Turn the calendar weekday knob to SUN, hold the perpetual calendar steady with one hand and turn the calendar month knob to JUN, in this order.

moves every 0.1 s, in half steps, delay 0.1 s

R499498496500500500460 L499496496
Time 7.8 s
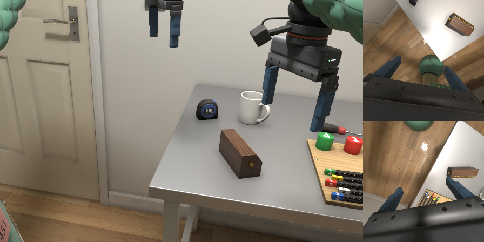C526 R553560383500600500454500589110e571523259 L493547460500600500546500411110e379514511

R498500501504506499460
R495504508508514499460
R493508517515520499460
R491514522518526498460 L499498498
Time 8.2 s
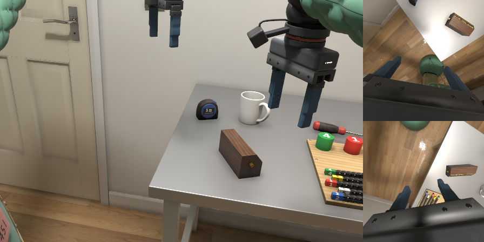C526 R552561384500600503459497591060e571523259 L493547460500600500546500411110e379514511

R488518526522530496478
R488520526522532496500
R488520526522532496500e503508497
R485522524523532498500e502506499
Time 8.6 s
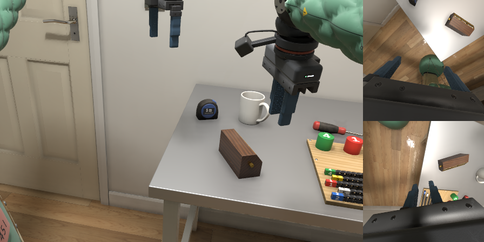C526 R551565390505598517480484597028e571525257 L493547460500600500546500411110e379515511

R485522524523532498500
R487524524522532496500
R487526522520530497500
R487528522520530497500
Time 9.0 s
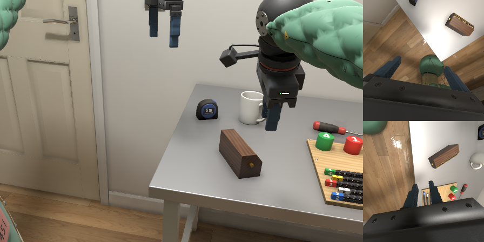C526 R548571396514594531503468595028e571526257 L493547460500600500546500411110e379514511

R487530524522532496500
R487530524522532496500
R489530521523532498500e506510517
R490530519523532498500
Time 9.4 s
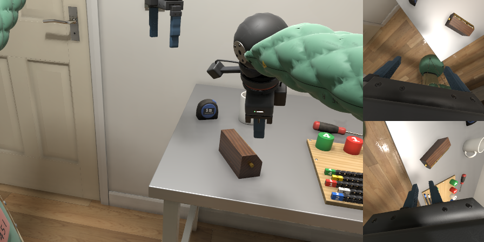C526 R545578401524588541523454586028e572527260 L493547460500600500546500411110e379515511

R492530518522532496500 L499496496
R490532520522530496500
R492534520520530497500
R493534517520532497500
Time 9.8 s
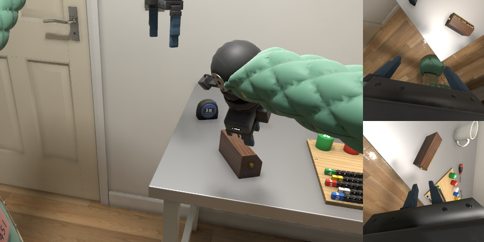C526 R544584405534582547538443573028e573529263 L493547460500600500546500411110e379514511

R495532517522532496500
R497534516522532496500e512526545
R501534515522532496500e511526547
R500536513522532496500
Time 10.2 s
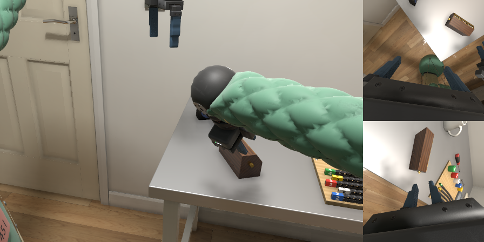C526 R544592409547574549551433553028e576533271 L493547460500600500546500411110e380514511

R500536513520532497500
R504534511520532497500
R508532510520530497500
R509530507518528496500
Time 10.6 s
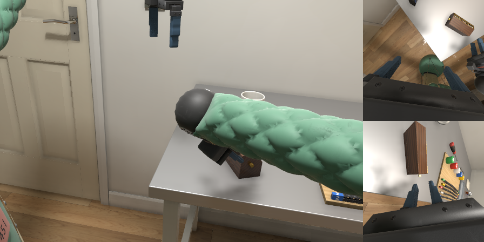C526 R544599412559566547559425530028e578539281 L493547460500600500546500411110e380514511

R509532507514520497500
R510536509508510497500
R510528505e503522514
hold
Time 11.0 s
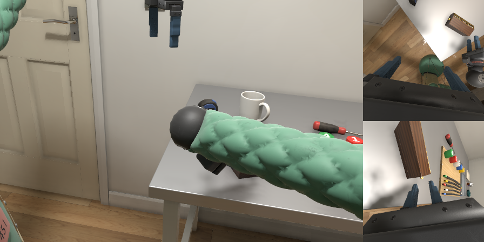C526 R547608415565561545561422517028e579548288 L493547460500600500546500411110e380514511

hold
hold
R499498498
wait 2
R499496496
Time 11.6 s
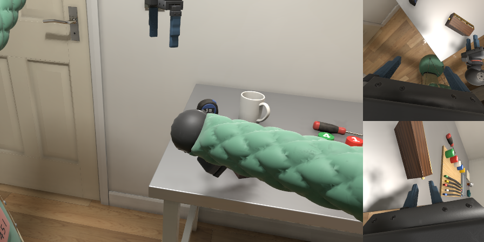C526 R547608415565561545561422517028e579547288 L493547460500600500546500411110e380514511

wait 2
R499496498
hold
R502498499
R510506505
R519514510
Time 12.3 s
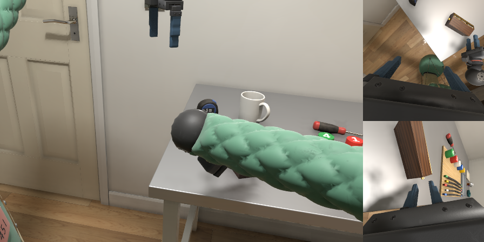C526 R547608415565561545561422517028e579547288 L493547460500600500546500411110e380514511

R522520513
R522518513
R517514511501502502500
R511508507
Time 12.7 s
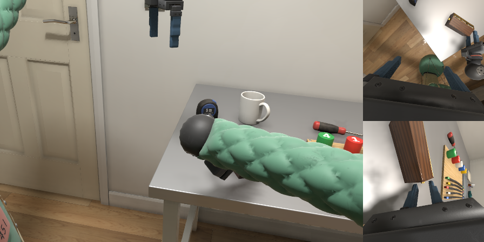C526 R552612418565561545561422517028e580550289 L493547460500600500546500411110e380514511

hold
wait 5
R499496496
hold
hold
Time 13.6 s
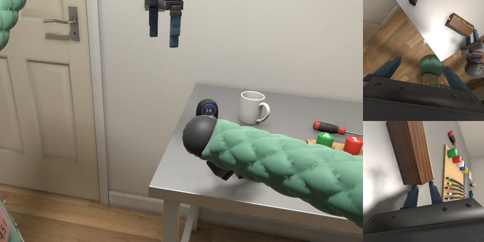C526 R553613419565561544562423516028e580552289 L493547460500600500546500411110e380514511

R499496498500500500472
hold
hold
hold
hold
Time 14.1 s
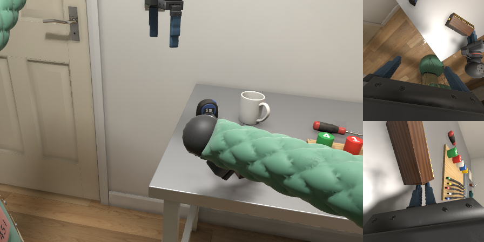C526 R553613419565562544562423516009e580551289 L493547460500600500546500411110e380514511

hold
R499496498499500509500
R497498499496500518500e501502491
R499498496493500528500
R499498496491500533500
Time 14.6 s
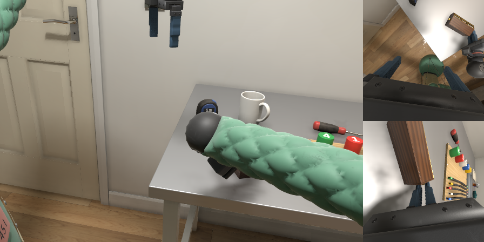C526 R553613419561566543566427518009e580551288 L493547460500600500546500411110e380514511

R499498496490500536500
R497498499490500536500
R497498499492500537500e502510487
R497498499492500537500
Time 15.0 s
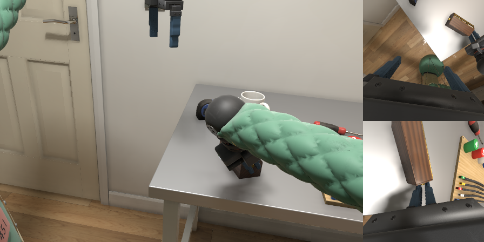C526 R553613419543582537582447523009e580552284 L493547460500600500546500411110e380514511

R499498498490500538500
R499498498490500536500
R499498498490502536500
R499496496491502535500
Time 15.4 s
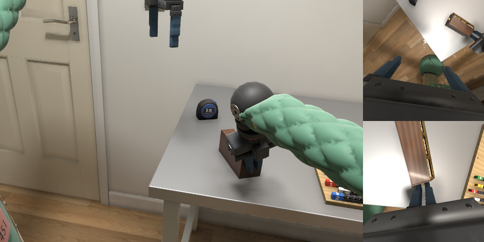C526 R552613419518593531593473526009e581554282 L493547460500600500546500411110e379515511

R499496498492500537500
R499496498491500535500
R497496499490500536500
R497496497490502536500
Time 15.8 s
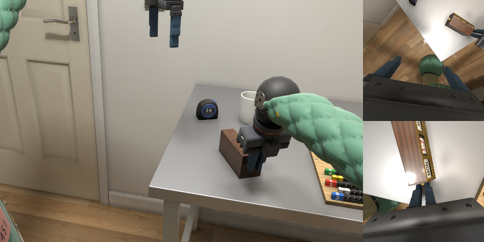C526 R552613419491597523596503527009e581561282 L493547460500600500546500411110e379515511

R497496497490502538500
R499496498490500538500e502534516
R499496498490500536500
R499496498490500536500
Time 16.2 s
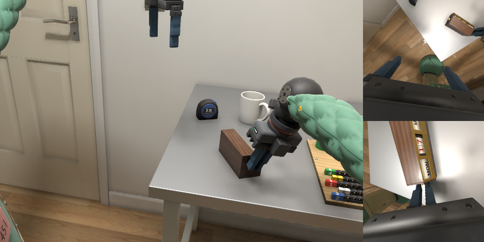C526 R552613418468593517593527526010e582566283 L493547460500600500546500411110e379515511

R497496499490500538500
R497496499490502538500
R497496497490502536500
R499496496491500535500
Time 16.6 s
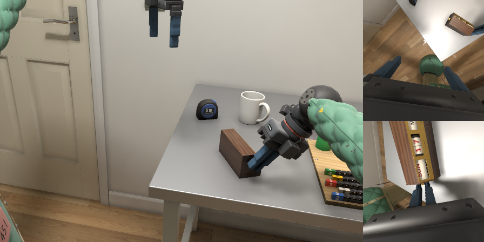C526 R552613418445583510582552523010e582573286 L493547460500600500546500411110e379515511

R499496498491500533500
R499496498491500529500
R497496499492500524500
R499496498496502518500
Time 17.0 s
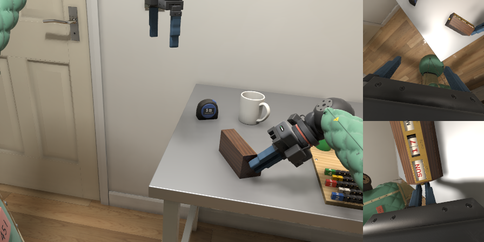C526 R551613418427568505568571519009e581581289 L493547460500600500546500411110e379515511

R499496498497502510500
hold
R499496498500500500500
hold
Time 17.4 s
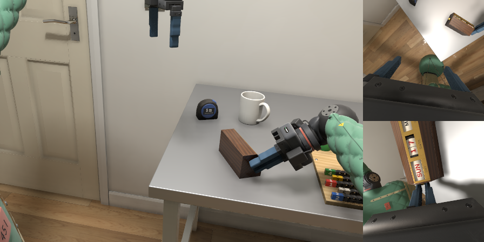C526 R551613418421562504562577517009e581584290 L493547460500600500546500411110e379515511

R499498496500500500519 L501498497500498500460
L512504498502492506460
R499496498 L525510499502482512460
L541518502502474516460
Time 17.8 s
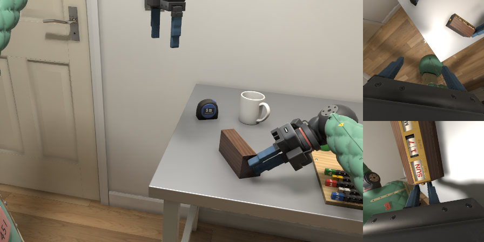C526 R551613418422562504562577517028e581584290 L494548460497600500550502413087e381514511

L551524505502470518460e579466484
R499498496504502494500 L557530505504466522470e589464481
R499498496509504488500 L556528503504466522500e592470479
R500498494511506483500 L559532504501466521500e595482480
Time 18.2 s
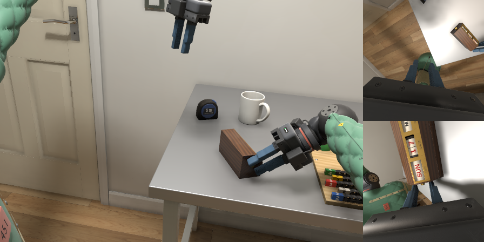C526 R551613418423564506564575517028e581584290 L505554462483598500567511427028e394507508

R499498496512506481500 L557534505503468520500e593486481
R499498496513506478500 L560538506503466520500e599490479
R499498496515506477500 L562540505503466520500e601496478
R500500494515506477500 L560542506503466520500e600504476
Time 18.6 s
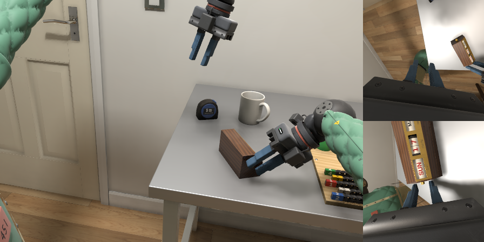C526 R551613418433573514574564521028e582581285 L517562463469595495580523445028e411503503

R501498496515506477500 L559544504503466520500e600508476
R501498496516506479500 L556546503503466520500e598514477
R501498496516506479500 L554548502501468521500e598520477
R501500496515504477500 L549550501501468521500
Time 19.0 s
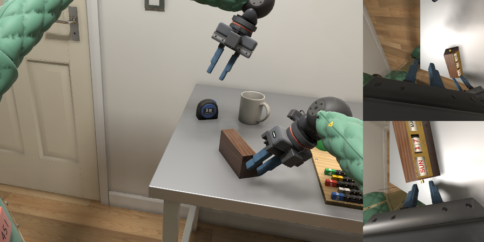C526 R552614417446580525584549524028e582578278 L530572465456589487586537466028e428503499

R501498497515504477500 L547548500503466520500
R497496499518504479500 L542550500504466522500
R499498498516504479500e499496479 L540550498503468520500e582536479
R501498497516502479500 L535552496503468520500e575536479
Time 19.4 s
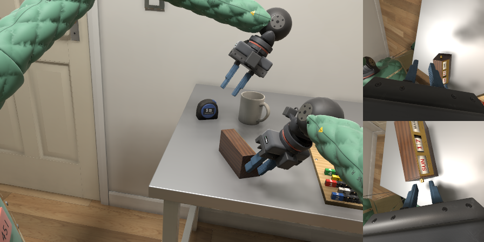C526 R552614417459584536591533526028e581576272 L540583465447582477585551487028e444508495

R500498500518502479500 L528554496503466520500e570542483
R498500501516502479500 L521554492503466520500e558554496
R500498500516502479500 L516554490503466520500e546574511
R500498500516500479500 L509552488503468520500
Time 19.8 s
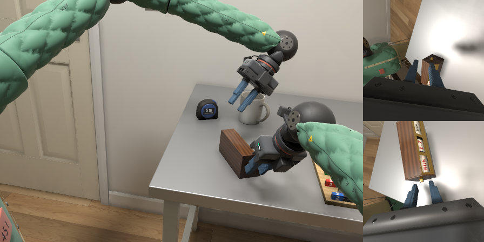C526 R552614417473584546595516527028e581574267 L546594464442574465577564508028e454514493

R499500498515500482500 L501548491502474516500
R499498498512500485500 L495544487502484510500
R499496498507500491500 L490540489
R497496499504500494500 L491528493
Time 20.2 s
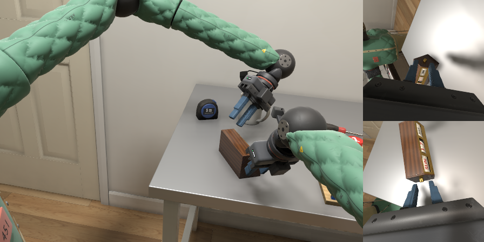C526 R553614417483582554596502528028e581574263 L546605462441568457568571520028e458523496

L497508497499500498500
hold
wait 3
R498498501 L497494499
L496494499
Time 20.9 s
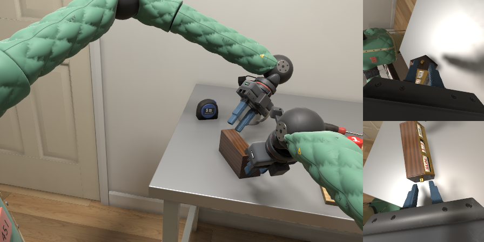C526 R553614417484582555596500528028e581574263 L545607462442569456568571520028e458525496

R498498501
L497496499
hold
R499498498
R499498498500500500540
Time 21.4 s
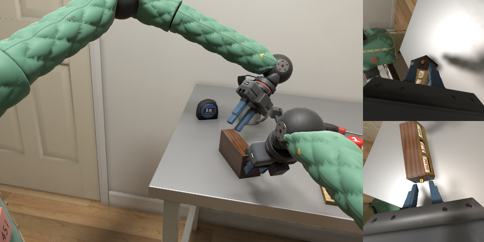C526 R553615418484582555596500528028e581574263 L545607462442569456568571520028e457525497

R497498499500500500540
R497498499500500500540
R497496499500500500540
R499496498500500500533
hold
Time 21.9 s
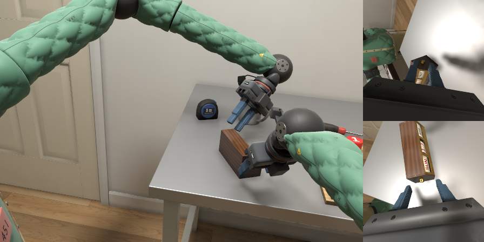C526 R553615418484582555596500528070e581574263 L545607462442569456568571520028e457525497

hold
hold
R496500508 L494502496
R494502519 L488512490e508536510
R493504528500502500500 L480520486e502548518
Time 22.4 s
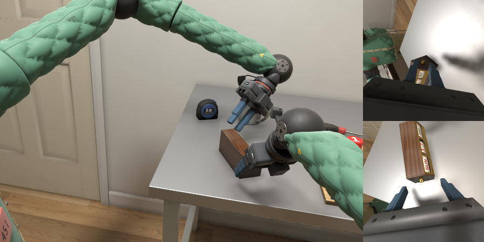C526 R553615418484582555596500528085e581574264 L545607461442569456568571520028e457525497

R493506532 L477524485e503538514
R491506529 L482518485
R494504519 L484512486
R497502510 L488506491
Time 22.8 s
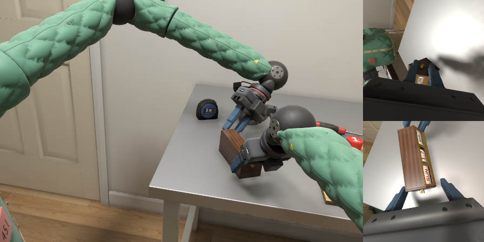C526 R551616425484582555596500527085e581575270 L541612459442569457568571520028e455530500

hold
hold
L499498498
hold
hold
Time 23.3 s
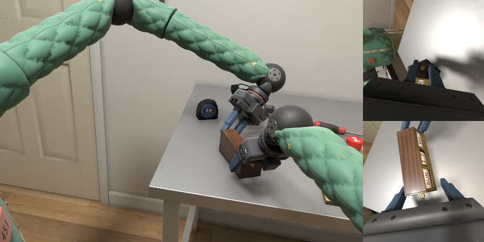C526 R551617426484582555596500527085e581575272 L540613458442569456568571520028e454530501

hold
L501498496
R499496496
hold
L497496499
hold
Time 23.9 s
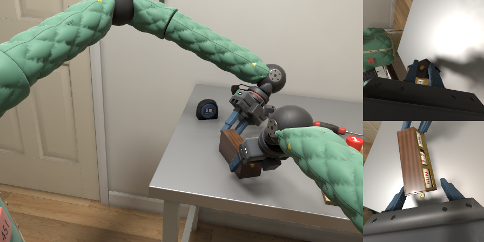C526 R551617426484582555596500527085e581575272 L540613458442569456568571520028e454530501

R497498499502500499460 L497496499500500500472
R497498499502500499460
R499498498500500500460
R499496498500500500460
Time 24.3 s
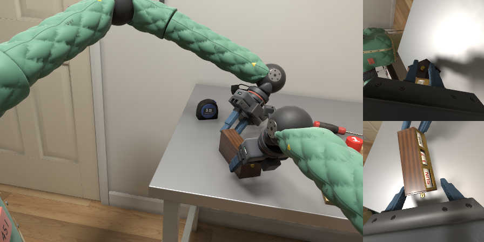C526 R551617426484582556596500527077e581575271 L540613458442568456568571520024e454530501

R499496498500500500460
R499496498500500500490
R499496498500500500490
R497496499500500500490
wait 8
L499498498503500490500
L501498497505500479500
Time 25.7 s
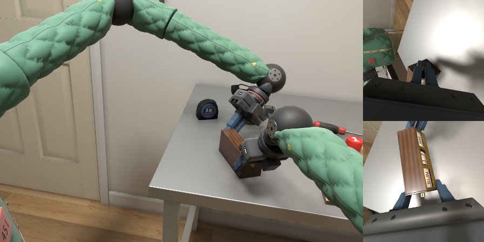C526 R551617426484582555596500527060e581575271 L540613458442568456568571520010e454530501

L499498498508500469500
L499498498509500465500e461518527
R498496501 L501498497510500462500
L502498499510500462500
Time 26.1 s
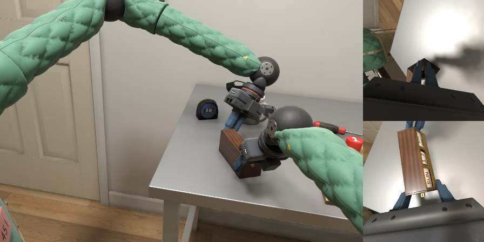C526 R551617426484582556596500527060e581576271 L540613458456581461580555523010e446529505

L502498499512500462500
R497496499 L501498497510500462500
L501498497510500462500
L501498497510500462500
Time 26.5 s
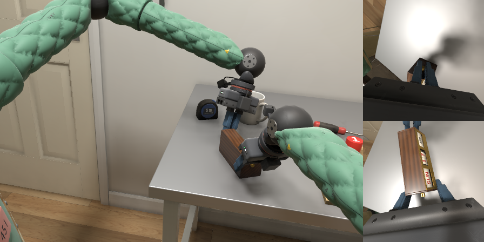C526 R551617426484582556596500527060e581576271 L541613458480592468592529526010e434529509

L501498497509500461500
L501498497510500462500
L499498498510500462500e456506514
L499496498510500462500
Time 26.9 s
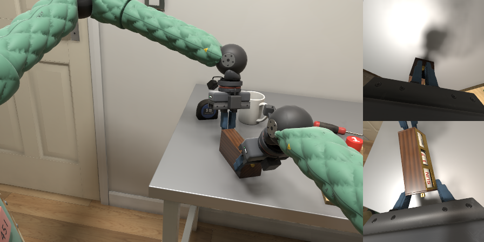C526 R551617426484582556596500527060e581576271 L541614458506597475596501527010e422529513

L499496498510500462500
L499496498512500462500
L499498498512500462500
L501498497512500462500e463548520
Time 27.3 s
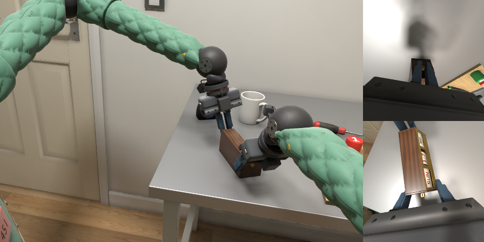C526 R551617426484582556596500528060e581576271 L542613458533593482592473527010e411530516

L499496498510502464500
R498498501500502500500 L500496500510502464500
L501496497509500465500
L501496496507500468500
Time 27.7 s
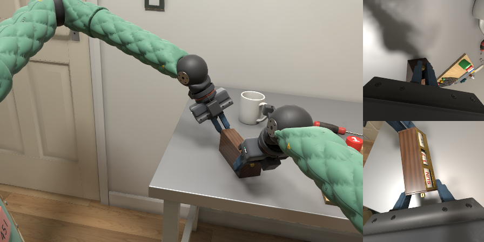C526 R551617426484582555596500528060e581576272 L542613459556582489582447523010e401538520

L499496496508500474500
R499496498 L499496496506500481500
hold
hold
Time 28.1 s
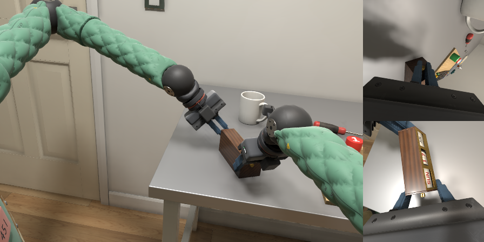C526 R551617426484582555596500528060e581575272 L542613458571570494570431520010e395545521

hold
L499498498498500507500e518484496
Re500500506 L499498498496500512500e523476494
L499498496497500510500
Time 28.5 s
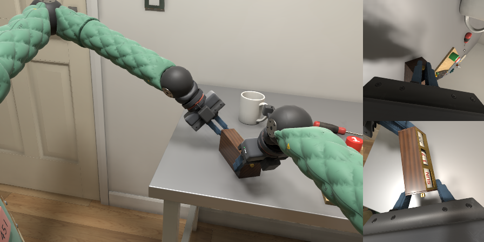C526 R551617426484582555596500528060e581576271 L542613458571570493570431520010e396544521

L499498496499500504500
hold
hold
R499496498500502500525 L499498498500500500519
hold
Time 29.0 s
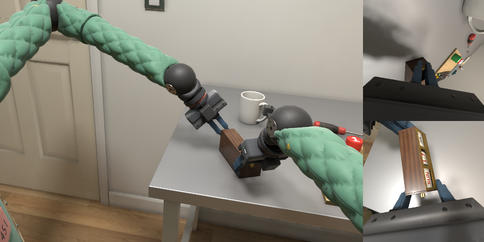C526 R551617426484582555596500528060e581575271 L542613458568573492573434521010e397542521

hold
hold
hold
hold
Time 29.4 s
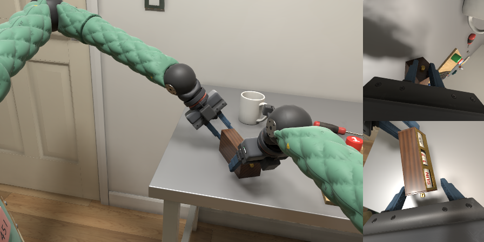C526 R551617426485582555596500527085e581575271 L542613458568573492573434521029e397542521

R501494496 L495494498
R502478487 L483478500
R506456475 L470460500
R507434466 L460440502
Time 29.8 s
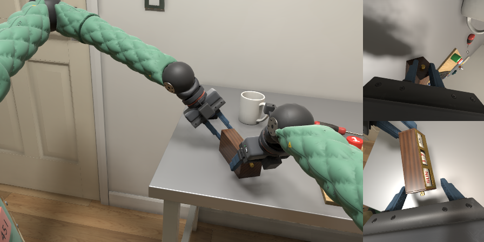C526 R551614425485582555596500527085e581574271 L540611459568573492573435521029e395542521

R509422461 L456430501e454488497
R510418462 L458422502e457482494
R509416467 L465418502e462484495
R508420474 L471424502e472486493
